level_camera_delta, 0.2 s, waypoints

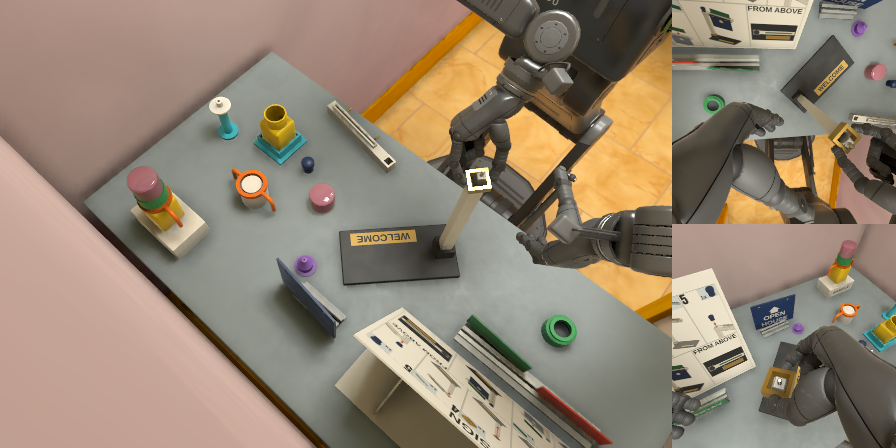R 223 694 410, 17 84 -52, -98 18 -2, 17, tips 13 25 124, 15 70 125, 6 45 62, -10 43 56, -22 42 51. L 298 661 336, -6 44 89, 20 -87 45, 96, tips 15 12 123, 21 -106 124, 4 -106 125, -13 -107 122, -28 -104 102. Base. Camera 1826, 0 90 43, 100 0 0

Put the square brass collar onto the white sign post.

R500501502499500501485t502512497i502488497m500500500r500500500l500500500 L500500500 B500500500
